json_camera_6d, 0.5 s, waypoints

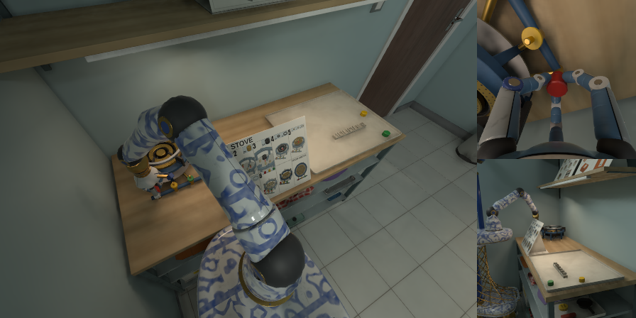R -342 128 842, -2 57 82, -51 70 -50, 25, tips 0 -18 145, 18 9 144, -20 11 145. Base. Camera 1601, 0 -61 -79
{"arm": {"position": [-0.342, 0.128, 0.842], "rotation": [0.860, 0.429, -0.277, -0.510, 0.700, -0.500], "gripper": 0.025, "thumb": [0.000, -0.018, 0.145], "index": [0.018, 0.009, 0.144], "middle": [-0.020, 0.011, 0.145]}, "base": [0.000, 0.000, 0.000]}

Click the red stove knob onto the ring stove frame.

{"arm": {"position": [-0.342, 0.137, 0.852], "rotation": [0.860, 0.428, -0.278, -0.510, 0.700, -0.500], "gripper": 0.010, "thumb": [0.000, 0.000, 0.136], "index": [-0.006, -0.002, 0.130], "middle": [0.007, -0.003, 0.130]}, "base": [0.000, 0.000, 0.000]}
